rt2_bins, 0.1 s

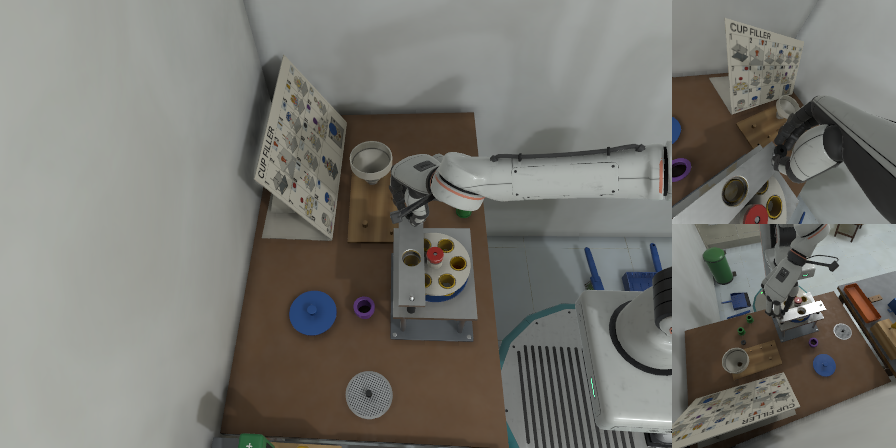R 578 -190 228, 0 0 -100, 44 -90 0, 19, tips 22 47 176, 33 87 178, 8 88 177, -15 61 79, -31 59 72. Base. Camera 596 445 1173, 13 -53 -84, -99 -8 -10

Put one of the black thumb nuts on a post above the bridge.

0 128 128 127 128 128 128 248 128 128 128 128 128 128 128 128 128 128 128 128 128 128 128 128 128 128
